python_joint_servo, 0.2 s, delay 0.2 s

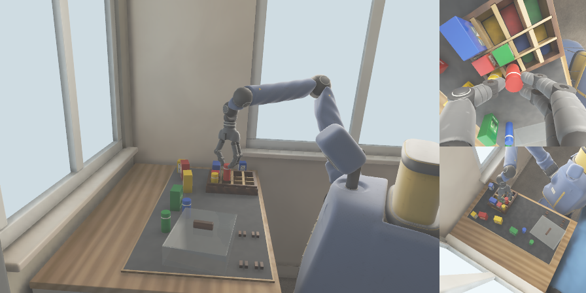R joints 152 34 -127 112 -69 49 -15, 631 -181 155, -3 9 -100, -100 5 3, 26, tips 0 -25 176, 15 24 178, -15 24 178. Torso joints 290. Base. Camera -16 1051 672, 47 -83 -30, -86 -50 4
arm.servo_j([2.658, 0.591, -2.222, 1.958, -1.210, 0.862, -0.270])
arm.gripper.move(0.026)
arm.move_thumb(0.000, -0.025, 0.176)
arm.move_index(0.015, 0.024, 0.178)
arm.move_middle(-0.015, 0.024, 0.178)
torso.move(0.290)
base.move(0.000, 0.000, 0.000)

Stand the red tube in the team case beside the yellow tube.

arm.servo_j([2.641, 0.599, -2.217, 1.973, -1.201, 0.841, -0.254])
arm.gripper.move(0.012)
arm.move_thumb(0.000, -0.017, 0.173)
arm.move_index(0.015, 0.018, 0.176)
arm.move_middle(-0.015, 0.017, 0.176)
